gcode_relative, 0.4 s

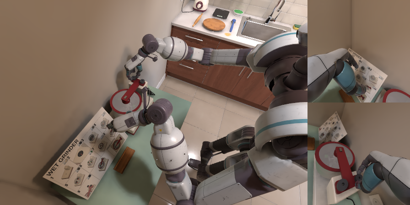R 734 -170 267, 0 -1 -100, 78 63 0, 11, tips 17 37 152, 26 80 155, 8 56 78. L 635 214 365, 49 -30 -82, -55 -84 -2, 45, tips 21 -13 153, 21 -103 155, 9 -54 93. Base. Camera 384 512 1030, 16 -56 -81, -94 -34 4

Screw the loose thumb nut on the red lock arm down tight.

T1 G91 G1 X-2.5 Y3.5 Z-1.0 A0.3 B0.2 C2.1 S0.0
T1 M100 (thumb) 2.7 0.1 -0.5
T2 G91 G1 X0.0 Y0.0 Z0.0 A0.0 B0.0 C0.0 S45.1
